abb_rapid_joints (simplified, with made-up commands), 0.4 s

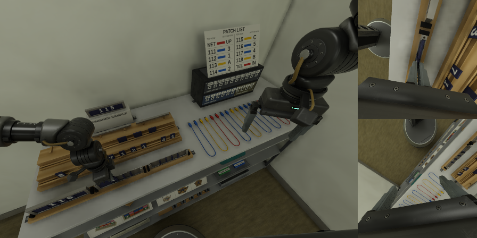R joints 142 43 -112 141 -70 35 -155, 350 -264 405, 0 0 -100, 30 95 0, 110. L joints 84 43 -113 124 -69 -18 99, 383 280 83, 0 0 -100, 94 34 0, 4. Torso joints 890. Camera 130 -5 706, 68 -4 -73, -6 -100 0
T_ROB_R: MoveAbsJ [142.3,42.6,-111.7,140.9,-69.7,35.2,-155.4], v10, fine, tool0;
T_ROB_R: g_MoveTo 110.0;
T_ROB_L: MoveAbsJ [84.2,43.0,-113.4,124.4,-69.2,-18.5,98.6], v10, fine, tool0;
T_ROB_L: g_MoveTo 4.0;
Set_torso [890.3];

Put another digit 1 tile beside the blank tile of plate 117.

T_ROB_R: MoveAbsJ [142.2,42.6,-111.7,140.8,-69.7,35.2,-155.4], v10, fine, tool0;
T_ROB_L: MoveAbsJ [83.0,43.0,-113.5,123.5,-68.4,-19.5,97.6], v30, fine, tool0;
T_ROB_L: g_MoveTo 0.0;
